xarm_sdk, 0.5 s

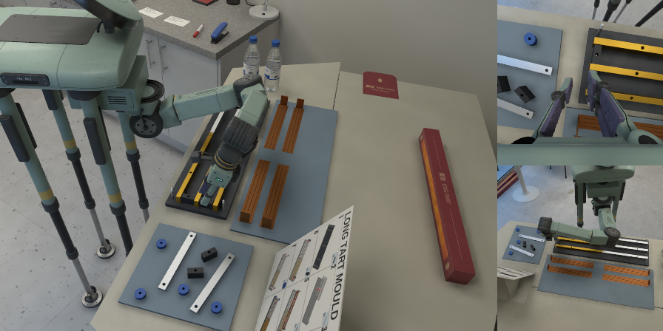R 447 -346 99, -34 4 -94, 12 99 0, 26. Base. Camera 509 -1084 933, 5 72 -69, 100 -1 5
arm.set_servo_cartesian([447.2, -346.3, 99.3, 180.0, -19.9, 173.0])
arm.set_gripper_position(185)
base.move(0.0, 0.0, 0.0)

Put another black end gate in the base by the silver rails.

arm.set_servo_cartesian([458.3, -472.5, 96.7, 180.0, -19.9, 206.9])
